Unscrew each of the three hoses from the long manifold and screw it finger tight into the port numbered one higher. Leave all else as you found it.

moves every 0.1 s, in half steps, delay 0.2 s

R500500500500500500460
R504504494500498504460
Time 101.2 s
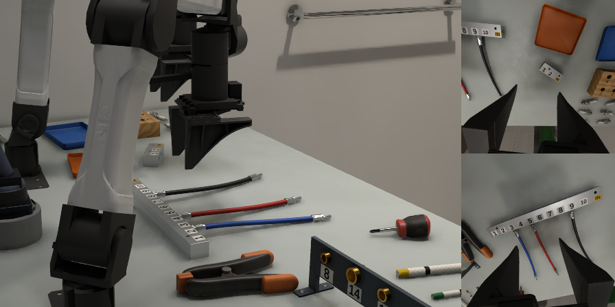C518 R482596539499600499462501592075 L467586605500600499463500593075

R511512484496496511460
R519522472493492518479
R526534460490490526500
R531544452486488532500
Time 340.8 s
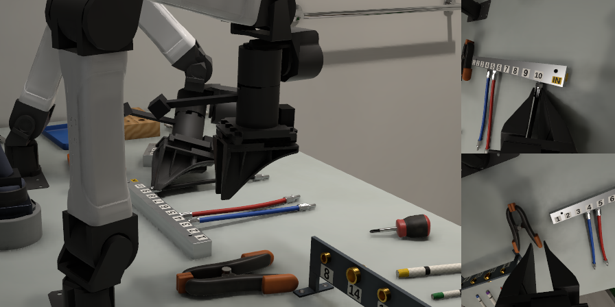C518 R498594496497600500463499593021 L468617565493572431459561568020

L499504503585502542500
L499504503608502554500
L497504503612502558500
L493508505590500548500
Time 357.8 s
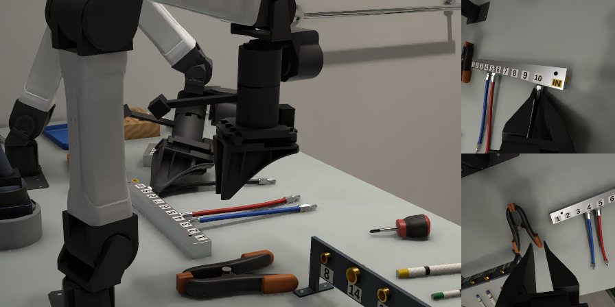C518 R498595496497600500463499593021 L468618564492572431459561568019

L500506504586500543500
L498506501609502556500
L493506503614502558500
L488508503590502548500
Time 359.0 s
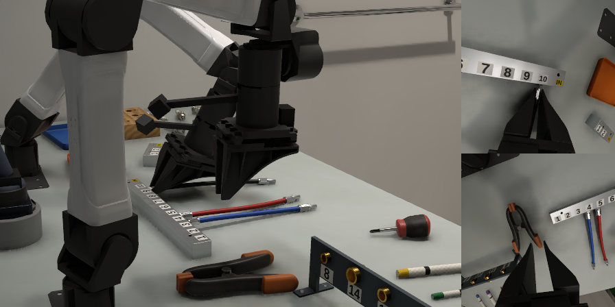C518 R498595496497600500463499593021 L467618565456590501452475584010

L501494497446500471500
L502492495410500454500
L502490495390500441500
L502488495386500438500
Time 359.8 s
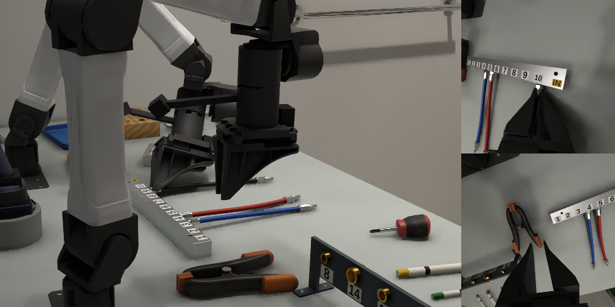C518 R498595496497600500463499593021 L467617564492574434458558570010

L503498501550502524500
L501506502585502542500
L496508502609502556500
L493506505613500560500
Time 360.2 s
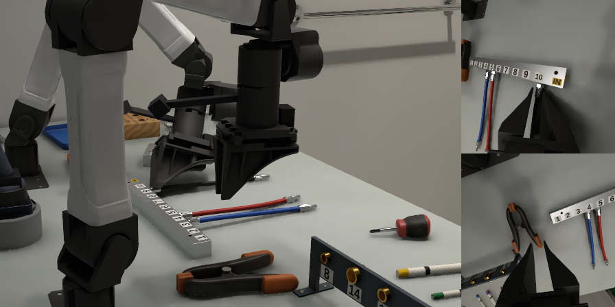C518 R498595496497600500463499593021 L468617564487580441456548575019

L492506506593500549500
L493506505562500532487
L496504502523502512500
L499500498489502496500
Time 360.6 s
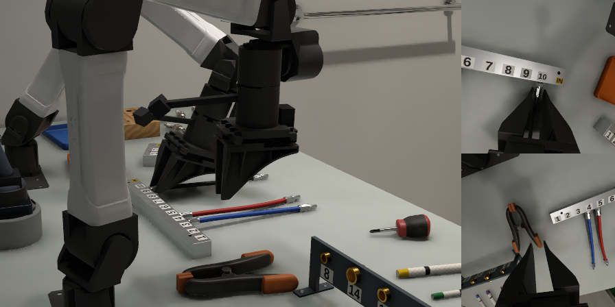C518 R498595496497600500463499593021 L467618565460591494450484585019

L502498495450502476500
L504496494416500456500
L503494492390500443500
L503492492386500438500
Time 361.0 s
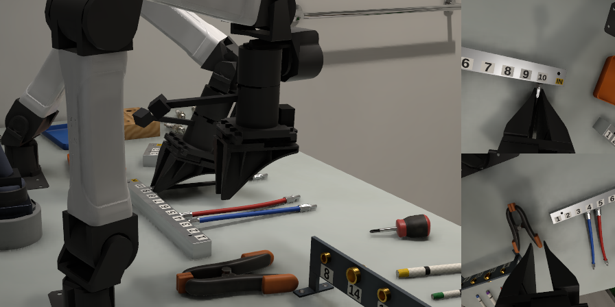C518 R498595496497600500463499593021 L467618565464592484450495586010

L502492495410500447500
L501494497440500463510
L503494497478502483509
L502492495507502501500
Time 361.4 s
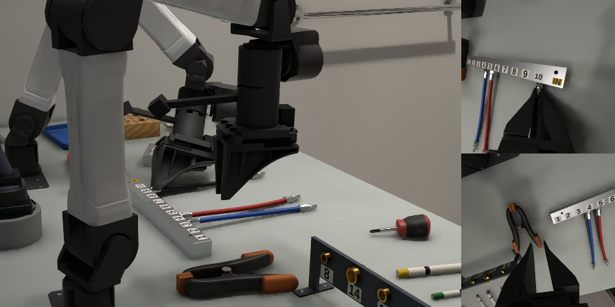C518 R498595496497600500463499593021 L468617565491575434457557570010

L501498497547500523500
L500504500584502542500
L501504502608502554500
L494506502614502558500
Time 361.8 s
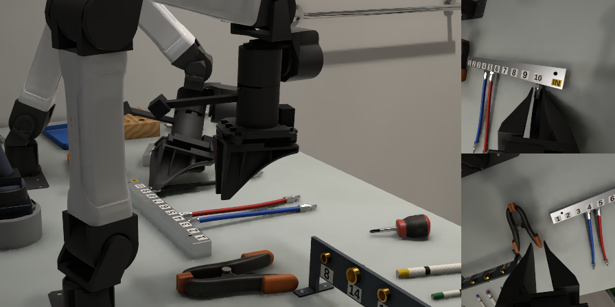C518 R498595496497600500463499593021 L467617564487580441455548575019

L491506504593500549500
L491506504562502532487
L494502501523502514500
L500500496491502495500
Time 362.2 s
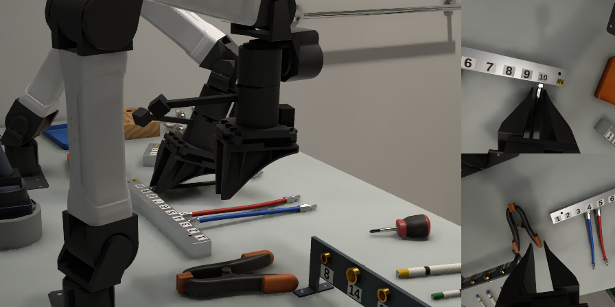C518 R498595496497600500463499593021 L467618565460592493450484585017

L502498495450502476500
L504496494413500455500
L503494492388500442500
L503492492386500438500
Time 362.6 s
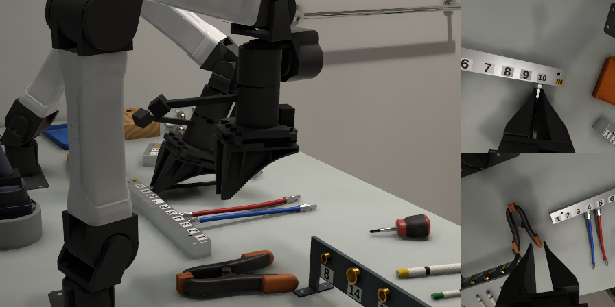C518 R498595496497600500463499593021 L467618565464592485450494586010

L503492492410500447500
L502494495440500463510
L504492494476502484509
L505492496507502501500
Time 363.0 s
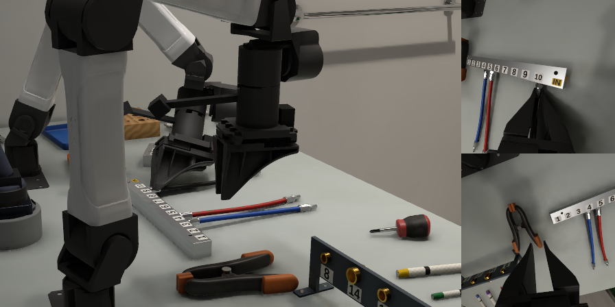C518 R498595496497600500463499593021 L468617565492575434458557570012

L502500499548500525500
L501508502585500542500
L499508503609502556500
L496506506612502558500
